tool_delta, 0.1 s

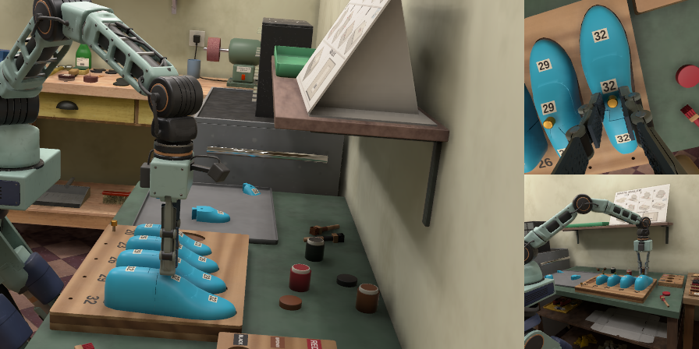R -123 452 1078, 1 100 0, -1 0 -100, 22. Base. Camera 573, 2 26 97, 100 -8 0

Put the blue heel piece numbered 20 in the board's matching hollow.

R501499493500500499500 B500500500
